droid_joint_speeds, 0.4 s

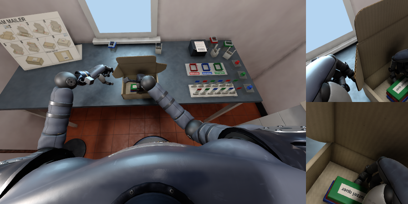R joints 17 0 -39 95 -5 -69 50, 521 50 796, 4 31 -95, 100 -6 2, 25, tips 16 18 124, 16 72 125, 6 45 63, -11 43 56, -22 41 51. L joints 9 32 -8 113 56 -61 3, 516 178 902, 10 -43 -90, -90 34 -27, 27, tips 15 -19 124, 14 -78 126, 6 -43 74, -10 -40 66, -21 -39 59. Torso joints 708. Base. Camera 109 -6 1397, 42 -5 -90, -12 -99 0

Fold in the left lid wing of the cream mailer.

[0.00, 0.00, 0.00, 0.00, 0.00, 0.00, 0.00, 0.89, 0.000, 0.000, 0.000, 0.000, 0.000, 0.000, 0.000, 0.000, 0.000, 0.000, 0.000, 0.000, 0.000, 0.000, 0.000, 0.02, -0.08, -0.10, 0.09, -0.17, -0.05, 0.15, 0.71, 0.000, 0.000, 0.000, 0.003, 0.001, 0.000, 0.000, 0.000, 0.000, 0.000, 0.000, 0.000, 0.000, 0.000, 0.000, 0.000, 0.000, 0.000, 0.002]
